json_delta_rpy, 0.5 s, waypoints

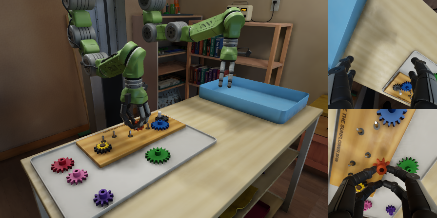R 495 -205 890, 0 0 -100, 89 46 0, 16, tips 18 -17 146, 18 15 146, -18 7 143, -18 -6 143. L 565 239 995, 0 0 -100, 55 -84 0, 126, tips 18 74 147, 18 -74 147, -18 -74 147, -18 74 147. Camera 1119 -601 1279, -69 59 -41, 65 76 1

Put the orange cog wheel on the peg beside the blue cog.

{"right": {"position": {"x": -58.9, "y": 83.9, "z": -12.4}, "rotation": {"roll": 0.5, "pitch": 0.3, "yaw": -2.7}, "grip": 0.01, "thumb": {"thumb_x": 0.0, "thumb_y": 10.5, "thumb_z": -4.2}, "index": {"index_x": 0.0, "index_y": -13.4, "index_z": -5.6}, "middle": {"middle_x": 0.0, "middle_y": -3.3, "middle_z": -1.6}, "ring": {"ring_x": 0.0, "ring_y": 3.5, "ring_z": -1.4}}, "left": {"position": {"x": 0.2, "y": 0.2, "z": -0.1}}}
